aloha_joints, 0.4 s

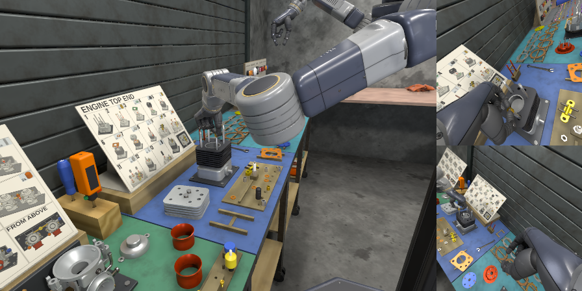R joints 80 95 -57 72 108 -93 -17, 457 -441 466, -6 16 -98, 94 34 0, 7, tips 15 31 124, 15 63 126, 7 44 74, -10 40 66, -21 39 60. L joints 27 65 -83 74 69 -49 7, 577 8 173, -6 -15 -99, -77 64 -5, 1, tips 18 -35 106, 18 -57 108, 7 -45 63, -10 -43 56, -22 -42 51. Torso joints 675. Base. Camera 231 735 457, 39 -84 -37, -91 -41 -4
[0.470, 1.143, -1.443, 1.296, 1.200, -0.863, 0.119, 0.01, 0.018, -0.035, 0.106, 0.018, -0.057, 0.108, 0.007, -0.045, 0.063, -0.010, -0.043, 0.056, -0.022, -0.042, 0.051, 1.400, 1.654, -0.986, 1.257, 1.883, -1.615, -0.301, 0.08, 0.015, 0.031, 0.124, 0.015, 0.063, 0.126, 0.007, 0.044, 0.074, -0.010, 0.040, 0.066, -0.021, 0.039, 0.060, 0.675, 0.000, 0.000, 0.000]

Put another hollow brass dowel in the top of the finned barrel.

[0.471, 1.138, -1.445, 1.293, 1.198, -0.859, 0.116, 0.00, 0.018, -0.043, 0.102, 0.020, -0.049, 0.103, 0.007, -0.045, 0.063, -0.010, -0.043, 0.056, -0.021, -0.042, 0.051, 1.400, 1.654, -0.986, 1.257, 1.883, -1.615, -0.301, 0.08, 0.015, 0.031, 0.125, 0.015, 0.062, 0.125, 0.007, 0.043, 0.074, -0.010, 0.041, 0.066, -0.021, 0.039, 0.060, 0.675, 0.000, 0.000, 0.000]
